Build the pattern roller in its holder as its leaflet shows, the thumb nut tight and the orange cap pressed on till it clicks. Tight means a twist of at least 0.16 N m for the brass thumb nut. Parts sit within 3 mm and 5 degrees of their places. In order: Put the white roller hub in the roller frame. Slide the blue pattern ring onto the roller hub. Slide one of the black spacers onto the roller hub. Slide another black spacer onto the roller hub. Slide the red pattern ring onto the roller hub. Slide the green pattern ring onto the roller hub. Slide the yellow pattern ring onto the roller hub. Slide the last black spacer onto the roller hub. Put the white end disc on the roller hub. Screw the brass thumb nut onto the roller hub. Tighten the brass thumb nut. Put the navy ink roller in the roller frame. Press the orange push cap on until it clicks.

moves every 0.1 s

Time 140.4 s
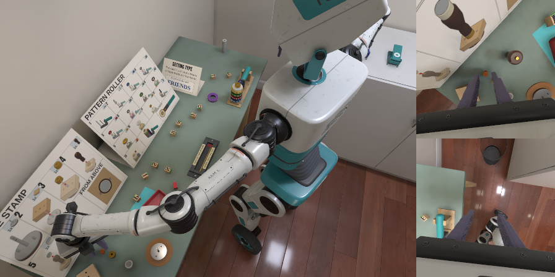C557 R598731519500600500593500463062e673672512 L413756303500600500585500553032e487676309

hold
L500509501
L500519501
L500520500
L500515500500500500467
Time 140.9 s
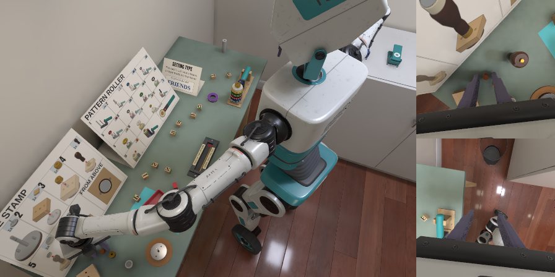C557 R598731519500600500593500463062e673672512 L413763303500600500585500553032e486677310

L501509500
hold
L500501500
hold
hold
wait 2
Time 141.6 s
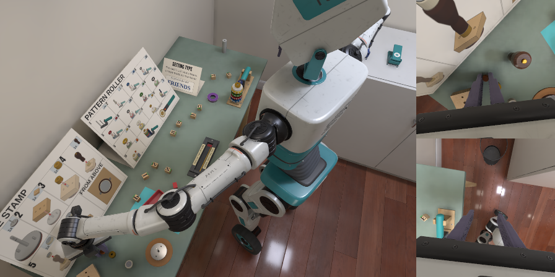C557 R598731519500600500593500463062e673672512 L413765303500600500585500553015e485677310

L500488500
L500475500
L500460500500501500500
L501452502500503500500
L507456509500505499500
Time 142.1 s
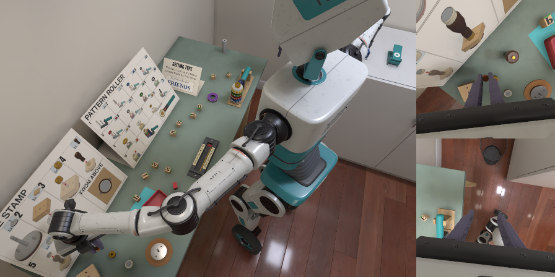C557 R598731519500600500593500463062e673672512 L413749303499600500586500551015e488675307

L513467519500506499500e512499488
Re500502501 L521481531500506500500e518502485
L529492541500506499500e520501483
L533497545500506499500e517500486
L533499546501506499500
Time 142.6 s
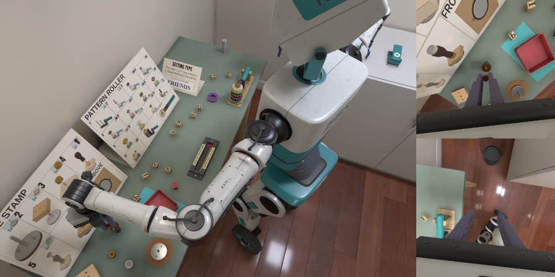C557 R598731519500600500593500463062e672672512 L425739320499600499591501541015e498675299

L532499546501507499500
L532498546501507498500
L532497546501506498500
L533498546501506499500
L533498546501506499500e495503502
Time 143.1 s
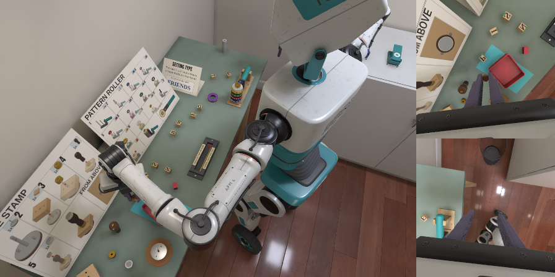C557 R598731519500600500593500463062e672672512 L442738345499600499596501530015e500674298

L532498546501506499500
L532498546501507499500
L532498546501507499500
L532498546501506499500
L532498545500506499500
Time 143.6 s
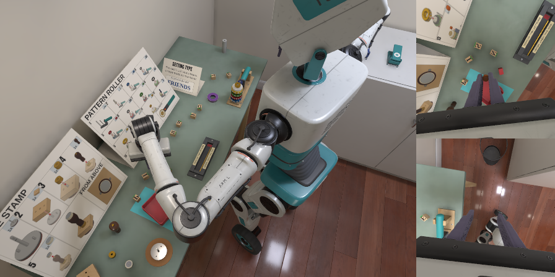C557 R598731519500600500593500463062e672672512 L459736370499600500598501518015e493675303

L532497545500506499500
L532497545501506499500
L532497545501506499500
Re500500499 L531497545500507499500e471498539
L531498545500507500500
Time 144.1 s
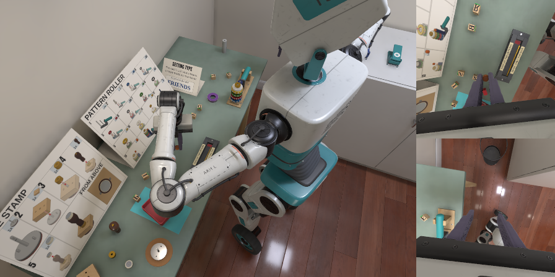C557 R598731519500600500593500463062e672672512 L477735394500600499600500506015e477675320

L531497546501506500500
L532497545501506499500
L531497545501506499500
L531498545501506500500
L532497545501506500500e491495559
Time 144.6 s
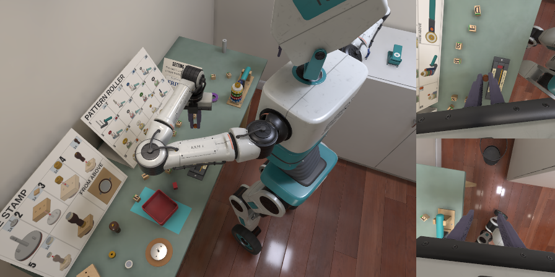C557 R598731519500600500593500463062e672672512 L493733419500600499600500495015e466674350

L532497545501507499500e497493560
L531497545501507499500
L531497545501506500500
L531497545501506500500
L532497545501506500500
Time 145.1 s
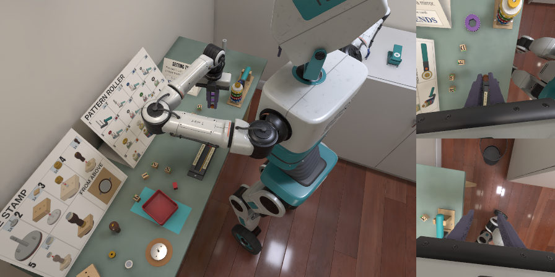C557 R598731519500600500593500463062e672672512 L511732444500600499598500483015e467672383

L531497545501506500500
L531498545501507500500
L531499545501507500500
L531499545501506500500
L531499545501506500500
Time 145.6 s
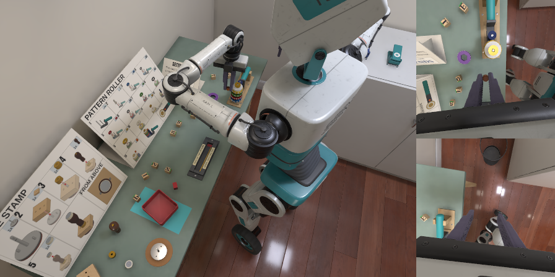C557 R598731519500600500593500463062e672672512 L528731468500600499596500471015e481670411

L530500545501506500500
L529501543501506500500
L522505534502505500500
L514509523502503500500
L506510511
